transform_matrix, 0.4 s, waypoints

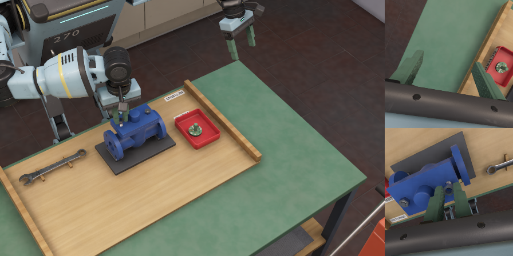R 531 -85 177, 0 -1 -100, -16 -99 1, 16. L 520 371 226, 38 11 -92, 26 -97 -1, 80. Base. Camera 1468 -558 1341, -52 41 -75, 57 82 5
right matrix: 0.987 -0.158 0.005 0.531 -0.158 -0.987 -0.008 -0.085 0.006 0.007 -1.000 0.177; gripper: 0.016
left matrix: 0.889 0.257 0.379 0.520 0.233 -0.966 0.109 0.371 0.394 -0.009 -0.919 0.226; gripper: 0.080
base: 0.000 0.000 0.000

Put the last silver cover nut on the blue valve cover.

right matrix: 0.987 -0.158 0.005 0.532 -0.158 -0.987 -0.008 -0.086 0.007 0.007 -1.000 0.170; gripper: 0.000
left matrix: 0.889 0.257 0.379 0.519 0.233 -0.966 0.109 0.371 0.395 -0.009 -0.919 0.226
